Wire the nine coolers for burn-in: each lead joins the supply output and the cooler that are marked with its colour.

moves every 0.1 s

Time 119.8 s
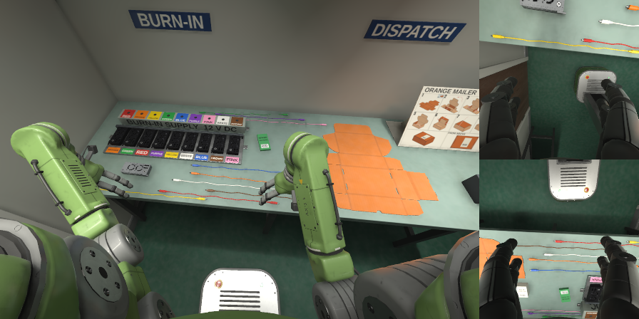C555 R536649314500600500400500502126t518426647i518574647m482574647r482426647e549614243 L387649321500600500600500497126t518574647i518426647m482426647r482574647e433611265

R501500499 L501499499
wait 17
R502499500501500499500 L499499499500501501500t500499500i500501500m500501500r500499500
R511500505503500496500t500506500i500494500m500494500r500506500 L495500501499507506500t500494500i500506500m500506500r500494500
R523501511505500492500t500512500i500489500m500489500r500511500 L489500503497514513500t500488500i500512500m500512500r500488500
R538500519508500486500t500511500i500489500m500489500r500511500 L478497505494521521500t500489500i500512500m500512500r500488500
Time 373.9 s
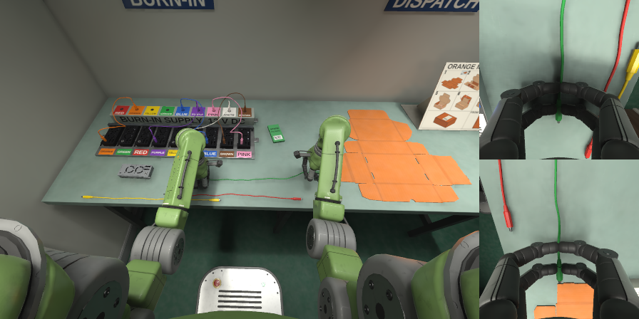C555 R569667347500600500503500600000t518494630i518506630m482510629r482490629e555629275 L461679346500600500502500400000t519507630i518495630m482490629r482510629e453623270

L501491499
L502485500
L502483499
L502488499
L501494499
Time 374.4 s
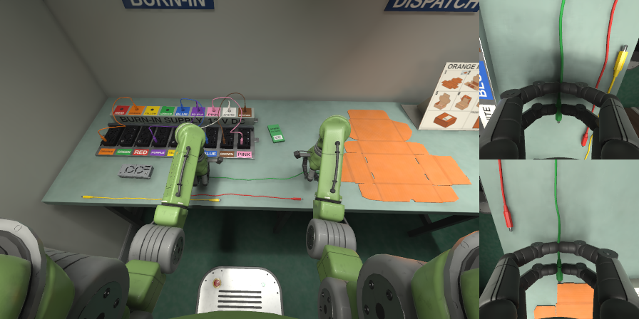C555 R569667347500600500503500600000t518494630i518506630m482510629r482490629e555629275 L462673346500600499502499400000t519507630i518495630m482490629r482510629e453620270

hold
hold
hold
R502489503502504503500 L501487500
R504476507504508506500 L504473501501498498500
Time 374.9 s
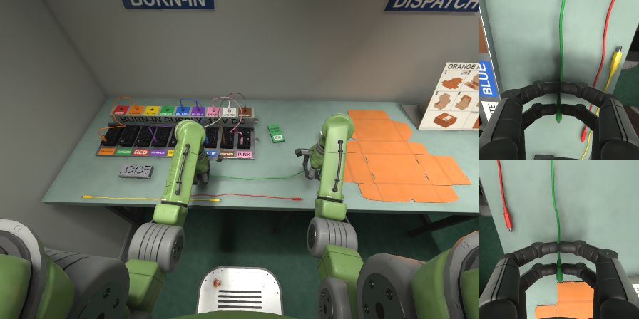C555 R570664348497600502507499600000t518494630i518506630m482510629r482490629e556628276 L463669346501600500503500400000t519507630i518495630m482490629r482510629e453619270

R506461511507513511500e505489504 L508457507504493494500e499485505
R507450514509517514500e508495506 L510446513507487489500e497481507
R509445516509519516500 L510441518508483485500
R510445516508519517500e511481506 L510442521509481483500e495486510
R510445516509519516500 L510442521510480482500e495495511
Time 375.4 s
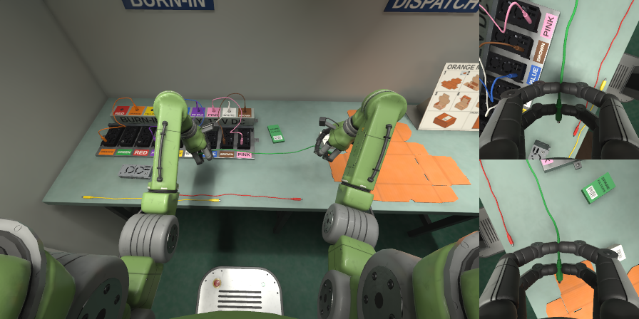C555 R573637357474594523541489591000t518494630i518506630m482510629r482490629e564618280 L469640356522596517532510406000t519507630i518495630m482490629r482510629e452610274

R509445516509519516500 L510441521510480482500e495497511
R509445515509519516500 L510442520510480482500e496494510
R510447514509519516500 L509444519510479482500e497497511
R510445514510519516500 L509442519510480481500e498496511
R510446514510519516500e509494503 L509442519510480481500e499494509
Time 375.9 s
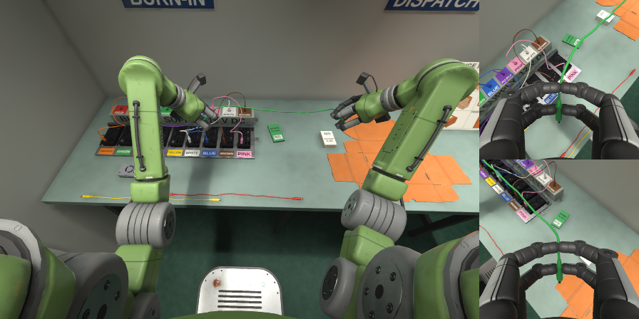C555 R578605367461577550573493568000t518494630i518506630m482510629r482490629e572607284 L475606368541579546568507427000t519507630i518495630m482490629r482510629e450607279

R510446514510519515500 L509443519510480482500
R509450513509518514500 L508447517510481484500
R505469507506511509500 L504466510507488490500
R501490501 L501489502503496496500
hold
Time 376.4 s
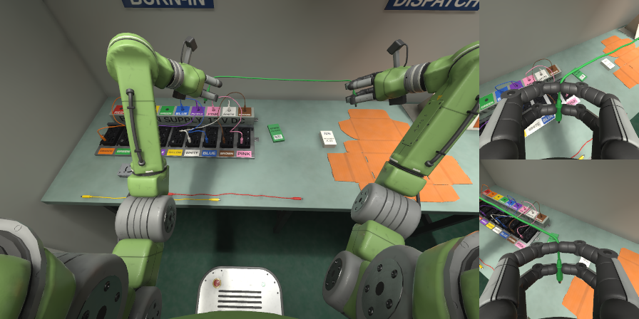C555 R582588372461565565586500551000t518494630i518506630m482510629r482490629e577602285 L478588375542565563583500445000t519507630i518495630m482490629r482510629e450603282

R499500499501500500500m500474480
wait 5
Li500527477
hold
hold
B500501500
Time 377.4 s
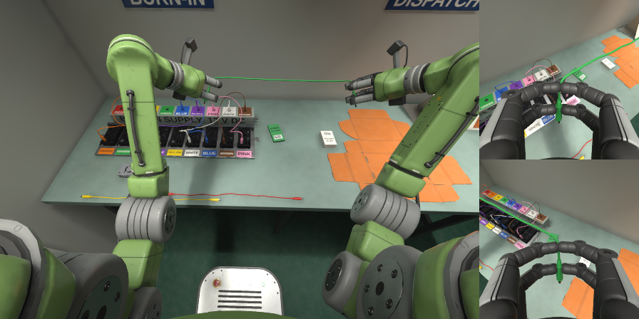C555 R582589372461564566586500551000t518494630i518506630m482510629r482490629e577603285 L478588375542565563583500445000t519507630i518495630m482490629r482510629e451603281

B502506500
B504515500
B506525500
R494498500 L493501500 B508534500
B511542500
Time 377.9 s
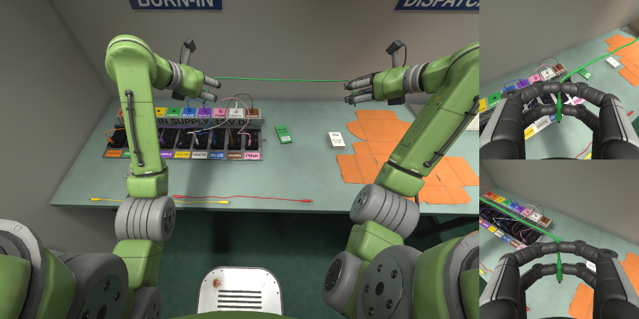C555 R580589372461564566586500551000t518494630i518506630m482510629r482490629e574603285 L477588375542565564583500445000t519507630i518495630m482490629r482510629e448604282

B513549500
B514554500
B515559500
B516562500
B517565501
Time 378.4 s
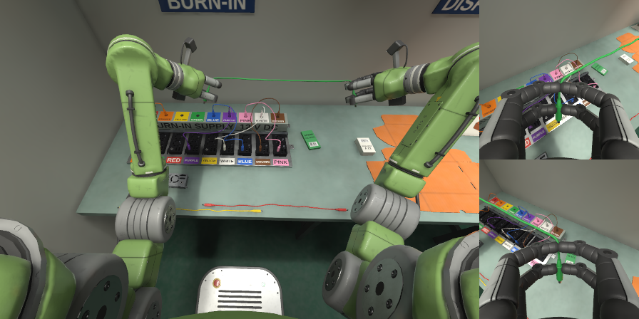C555 R581589372461564566586500551000t518494630i518506630m482510629r482490629e579603284 L478588375542565564583500445000t519507630i518495630m482490629r482510629e453604280

B517566501
B517566500
B516564500
B515560500
B514555500
